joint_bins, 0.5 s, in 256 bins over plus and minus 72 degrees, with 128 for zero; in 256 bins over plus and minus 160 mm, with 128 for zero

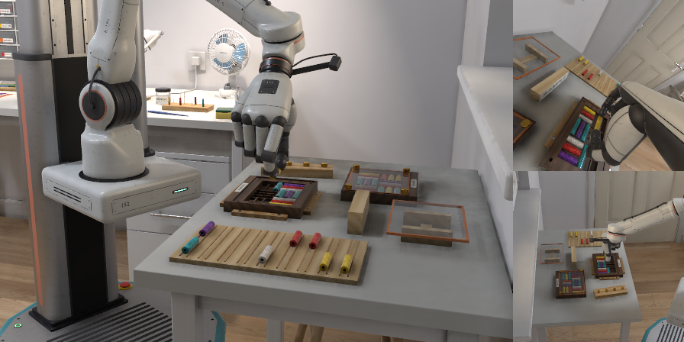R joints -19 6 115 -63 70 83, 574 37 58, 2 0 -100, 49 -87 1, 21, tips 24 37 155, 24 95 156, 9 64 89, -14 61 80, -31 59 72. Torso joints 313. Base. Camera 1339 -787 377, -68 68 -27, 71 71 1

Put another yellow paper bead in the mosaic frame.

117 123 140 127 129 140 10 128 128 128 128 128 128 128 128 128 128 128 128 128 128 128 128 128 128 128
